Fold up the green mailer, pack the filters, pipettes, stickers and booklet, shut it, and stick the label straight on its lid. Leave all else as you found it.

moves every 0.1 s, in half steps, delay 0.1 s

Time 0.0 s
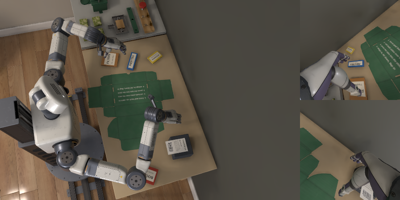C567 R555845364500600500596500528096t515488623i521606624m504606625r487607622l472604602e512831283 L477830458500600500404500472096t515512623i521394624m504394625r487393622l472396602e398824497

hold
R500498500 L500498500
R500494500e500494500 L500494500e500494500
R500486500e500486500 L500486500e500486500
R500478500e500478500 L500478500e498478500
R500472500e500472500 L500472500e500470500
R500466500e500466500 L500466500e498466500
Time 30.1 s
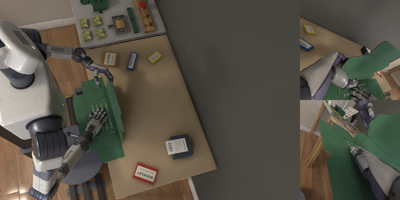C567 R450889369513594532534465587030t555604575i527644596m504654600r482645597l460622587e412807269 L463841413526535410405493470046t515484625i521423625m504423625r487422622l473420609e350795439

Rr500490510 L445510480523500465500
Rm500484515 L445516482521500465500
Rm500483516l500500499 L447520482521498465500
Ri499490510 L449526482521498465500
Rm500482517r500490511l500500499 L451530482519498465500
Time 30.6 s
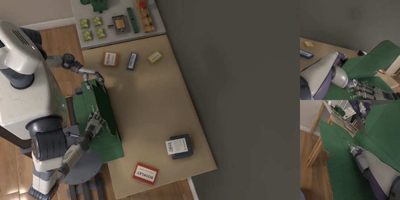C567 R450889369513594533534465587030t555604575i527644596m504654600r482645597l460623586e412807269 L451844409538541417408526471046t515484625i521423625m504423625r487422622l473420609e343796419

L453536484517498465500e506510444
L456540486517498465500i501500500m500501500e509510472
Ri499490510r500491509 L458542486517498467500e515512487
L460544487517498467500i500499500e523516485
Rm500481517 L468536489513498472500
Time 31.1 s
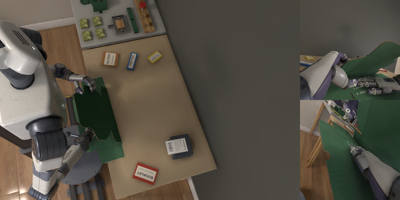C567 R450889369514594533534465587030t555604575i527643597m504654601r482645598l460623585e412807269 L439853406553539425422558475046t515484625i522423625m504422626r487422622l473420609e344799406

L486518493
hold
hold
Rr501491508
Rm501481517
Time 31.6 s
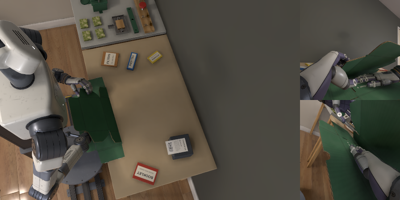C567 R450889369514594533534465587030t555604575i527643597m504654601r482645598l460623585e412807269 L435858404559536427431569478047t515484625i521422625m504422626r487421622l473420609e347801404

Lm500503499
Lr500502500
Rm500480517r501490509 L510490504496502510500
L530472511489502526500
Rm500480518r501490510 L547456516485502537500
